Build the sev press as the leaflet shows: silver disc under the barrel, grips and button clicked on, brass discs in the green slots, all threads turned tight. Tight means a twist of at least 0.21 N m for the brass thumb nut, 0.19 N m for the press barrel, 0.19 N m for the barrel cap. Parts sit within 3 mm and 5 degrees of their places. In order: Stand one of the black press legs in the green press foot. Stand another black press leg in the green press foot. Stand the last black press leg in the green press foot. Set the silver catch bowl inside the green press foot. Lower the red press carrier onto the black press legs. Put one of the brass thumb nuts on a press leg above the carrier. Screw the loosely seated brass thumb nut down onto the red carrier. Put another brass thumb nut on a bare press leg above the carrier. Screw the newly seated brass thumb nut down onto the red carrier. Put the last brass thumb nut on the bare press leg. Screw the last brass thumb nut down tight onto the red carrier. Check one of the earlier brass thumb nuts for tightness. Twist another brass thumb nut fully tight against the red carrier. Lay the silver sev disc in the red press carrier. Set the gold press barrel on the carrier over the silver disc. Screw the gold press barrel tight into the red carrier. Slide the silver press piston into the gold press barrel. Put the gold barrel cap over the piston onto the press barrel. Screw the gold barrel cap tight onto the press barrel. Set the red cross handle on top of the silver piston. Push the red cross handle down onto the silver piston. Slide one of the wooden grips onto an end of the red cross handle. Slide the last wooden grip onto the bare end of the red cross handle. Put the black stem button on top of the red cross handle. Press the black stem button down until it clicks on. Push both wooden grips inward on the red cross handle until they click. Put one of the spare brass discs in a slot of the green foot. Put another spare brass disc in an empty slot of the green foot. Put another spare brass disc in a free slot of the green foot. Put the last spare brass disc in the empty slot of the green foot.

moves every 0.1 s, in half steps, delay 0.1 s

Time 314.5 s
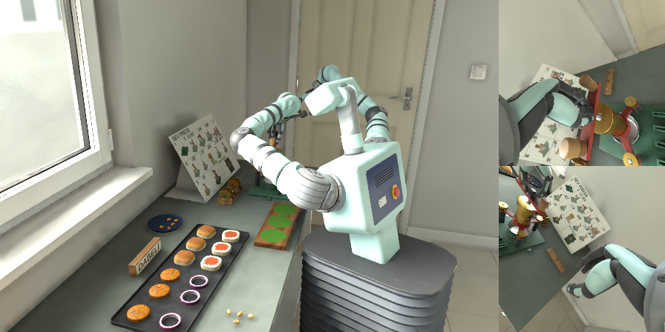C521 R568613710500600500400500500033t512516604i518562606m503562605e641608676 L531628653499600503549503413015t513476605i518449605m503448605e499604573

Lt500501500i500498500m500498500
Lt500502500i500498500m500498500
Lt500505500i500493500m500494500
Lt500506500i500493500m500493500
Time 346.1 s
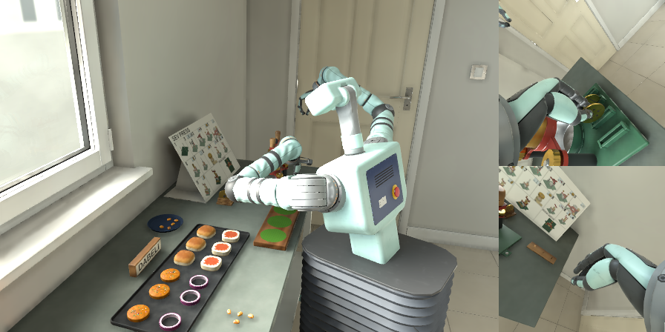C521 R568613710500600500409500542005t512531605i518548605m503548605e647605674 L553668642502600507474507404000t513468604i519458605m504457605e494646567

L500514497
L500508497
hold
hold
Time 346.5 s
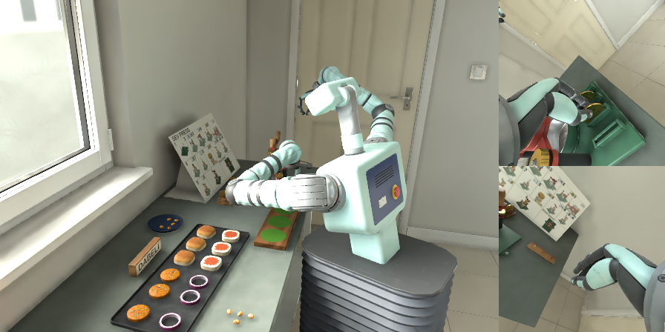C521 R568613710500600500409500542005t512531605i518548605m503548605e647605674 L553671642501600506474507404000t513468604i519458605m504457605e495649567

Lt501490497i499506498m500503499
Lt500497499i499502499m500501499
Lt500501500i500499500m500499500
Lt500501500m500499500
Lt500502500i500498500m500498500
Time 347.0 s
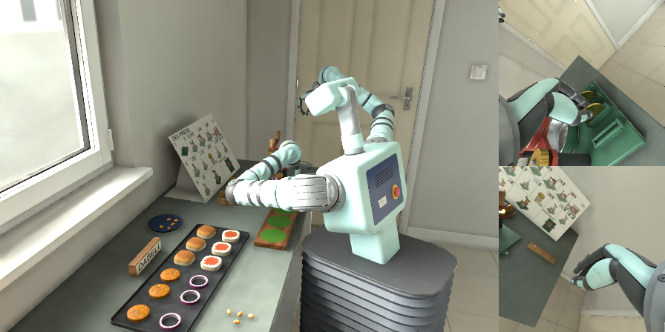C521 R568613710500600500409500542005t512531605i518548605m503548605e647605674 L553671642501600506474507404002t513470604i519456605m504456605e495649567

Lt500502500i500498500m500497500
Lt500506500i500492500m500493500
Lt500506500i500490500m500491500
Lt500504500
Lt500501500i499496500
